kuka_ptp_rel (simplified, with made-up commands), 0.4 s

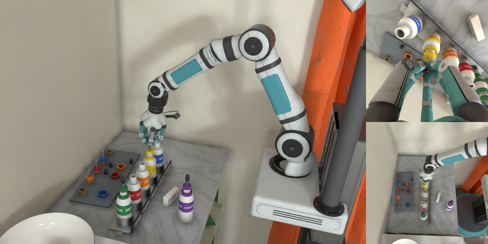R joints 7 22 106 -2 41 -80, 615 -75 208, 18 -4 -98, 27 96 1, 8, tips 0 -13 147, 12 -3 147, 7 9 146, -7 10 147, -13 -4 146. Torso joints 757. Base. Camera 139 1166 995, 23 -85 -46, -96 -28 4

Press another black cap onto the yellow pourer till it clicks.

PTP_REL {A1 -0.02, A2 1.30, A3 0.20, A4 -0.06, A5 -1.46, A6 0.09}
GRIP(0.0)
SET_index({index_x -0.6, index_y -1.0, index_z -0.4})
SET_little({little_x -0.3, little_y -1.6, little_z 0.3})
